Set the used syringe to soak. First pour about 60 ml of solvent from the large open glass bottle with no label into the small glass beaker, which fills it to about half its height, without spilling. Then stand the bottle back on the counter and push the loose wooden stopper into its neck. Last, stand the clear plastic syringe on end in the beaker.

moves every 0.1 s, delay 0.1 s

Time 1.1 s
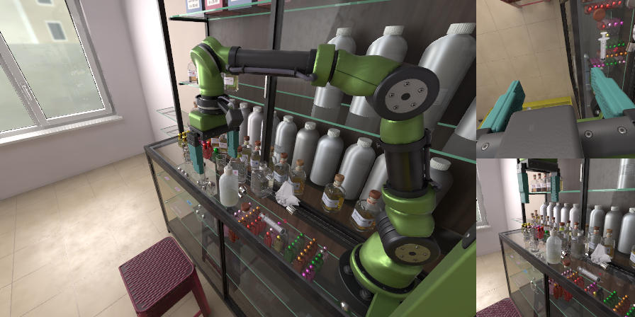C532 R484565351500600500573500568094e557517326

hold
R504503503500497499500
R510508509500492497500
R517514517500486494500
R524519524501481492500
R527522529501478490500
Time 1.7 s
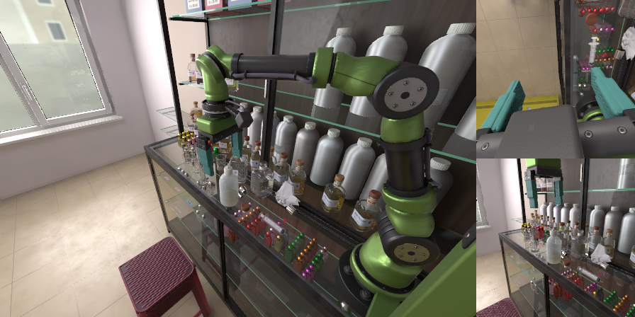C532 R489570357506600501562495579094e558517327

R527521531501477489500
R526521532500477488500
R524520532500477487500
R522520533500477487500
R521521534500477487500
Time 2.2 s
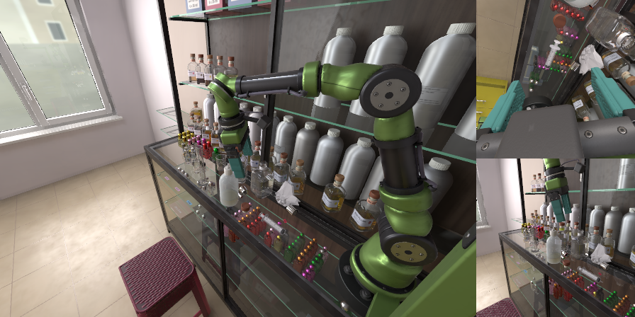C532 R504582376528596510516486598094e556518332

R519524535499478487500
R516526536499478487500
R514528536499478487500
R513529536498479487500
R512528536498479487500
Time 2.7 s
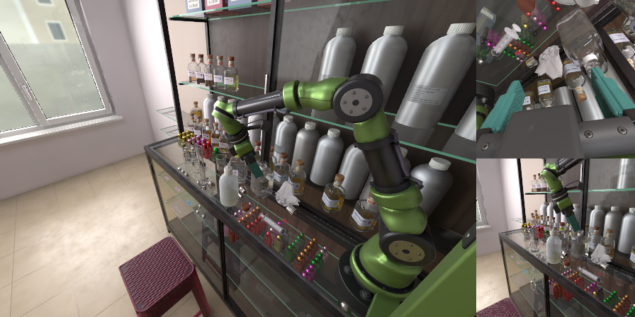C532 R513597395544587522472490596094e549524340

R512527536499479487500
R510524531499481489500
R507519524499486491500
R504511514500491495500
R502504506
